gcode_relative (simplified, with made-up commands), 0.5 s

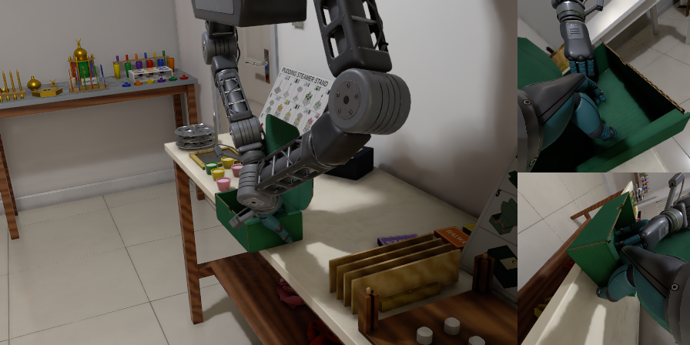R 12 -106 822, 53 -11 -84, 10 99 -7, 19, tips 15 35 124, 21 69 125, 4 69 126, -13 69 122. L 4 37 817, 0 0 -100, 4 100 0, 60, tips 15 -10 124, 21 -85 125, 4 -85 125, -13 -85 122. Base. Camera -488 -1181 1427, 35 87 -35, 92 -40 -5

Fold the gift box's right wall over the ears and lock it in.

T1 G91 G1 X-0.2 Y-0.4 Z0.3 A0.6 B-0.3 C0.4 S13.7
T1 M100 (thumb) 0.0 5.2 0.0
T1 M100 (index) 0.0 1.0 0.0
T2 G91 G1 X0.0 Y0.0 Z0.0 A0.0 B0.0 C0.0 S59.3
